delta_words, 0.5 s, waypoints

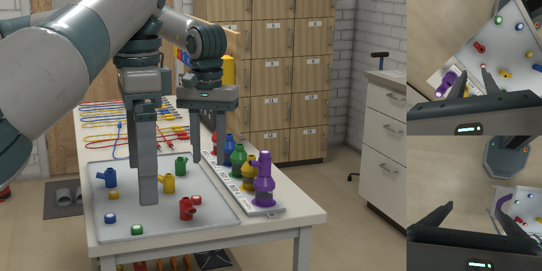R -92 289 693, 0 100 0, -23 0 97, 128. L 7 410 1085, 1 100 0, -96 1 29, 44. Base. Camera 540, 0 31 95, 100 1 0

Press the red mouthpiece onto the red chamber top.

R right 0 L left 53 down 46 near 47 ccw 40 B500500500
